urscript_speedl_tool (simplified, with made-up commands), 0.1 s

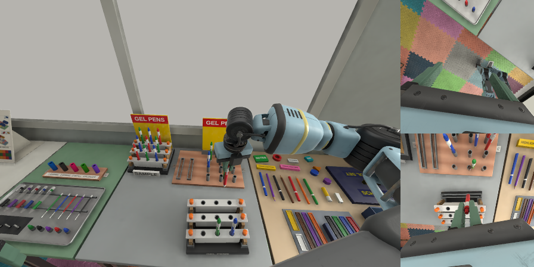R 99 427 377, -3 99 14, 98 0 20, 11. L -447 411 88, -1 100 0, 96 0 27, 110. Base. Head -16 36. Camera 647, 0 59 81, 100 0 0

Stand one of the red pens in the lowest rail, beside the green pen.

right: speedl(in_tool([-0.170, -0.161, -0.036, 0.01, -0.02, -0.06]), a=5)
right: rq_move(236)
left: speedl(in_tool([0.000, 0.000, 0.000, 0.00, 0.00, 0.00]), a=5)
left: rq_move(0)
set_base([0.000, 0.000, 0.00])
set_head([0.00, 0.00])
